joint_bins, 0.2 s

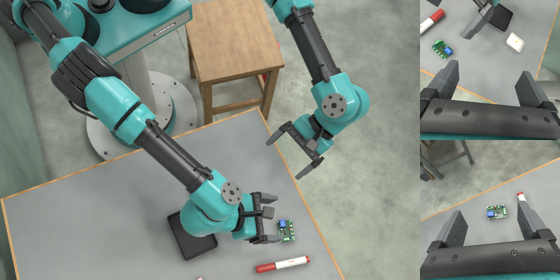R joints -7 63 51 42 40 97, 873 -35 120, 44 72 -54, 86 -52 0, 83. L joints -7 58 51 30 74 -84, 783 77 166, -5 -75 -66, -99 -7 16, 94. Camera 1000 -296 1147, -34 23 -91, 59 81 -1

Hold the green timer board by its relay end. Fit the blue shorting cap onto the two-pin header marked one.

131 120 134 127 131 128 255 128 128 128 128 128 128 255
